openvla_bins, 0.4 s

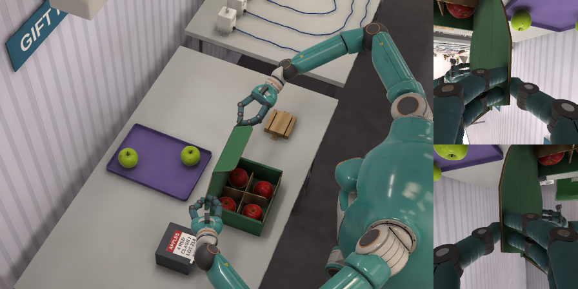R 86 -77 2005, -65 75 -15, 73 56 -39, 0, tips 0 -9 145, 12 6 146, -12 8 146. L -32 170 1814, -3 -56 83, -100 0 -4, 0, tips 0 9 145, 12 -6 146, -12 -8 146. Base. Camera 1763, 4 -60 -80

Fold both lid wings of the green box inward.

145 140 121 128 134 136 1 128 128 128 128 128 128 128 128 128 150 130 128 128 122 120 0 128 128 128 128 128 128 128 128 128 128 128 128
